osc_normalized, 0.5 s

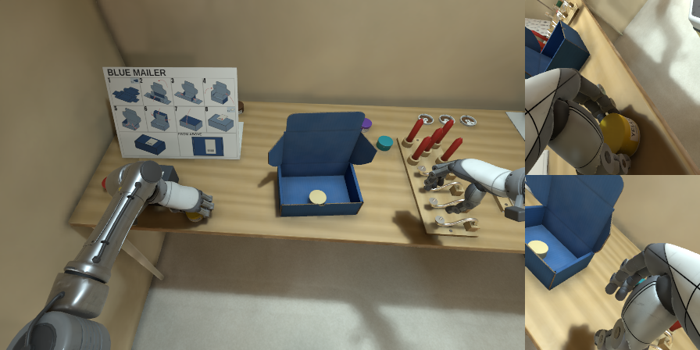R 611 -115 196, 4 12 -99, 91 39 9, 48, tips 13 19 134, 25 83 135, 7 83 135, -12 83 132. L 630 511 21, 26 0 -97, -1 100 0, 45, tips 13 -20 134, 25 -81 135, 6 -80 136, -11 -79 131. Base. Camera 253 273 743, 59 5 -81, 7 -100 -1

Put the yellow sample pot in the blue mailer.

[-0.002, 0.000, 0.001, 0.000, 0.000, 0.000, 0.08, 0.000, 0.000, 0.000, 0.000, 0.000, 0.000, 0.000, 0.000, 0.000, 0.000, 0.000, 0.000, -0.124, -0.003, 0.453, 0.000, 0.000, 0.000, 0.46, 0.009, -0.068, -0.015, -0.002, 0.047, -0.008, 0.000, 0.040, -0.009, 0.000, 0.017, 0.000, 0.000, 0.000, 0.000]
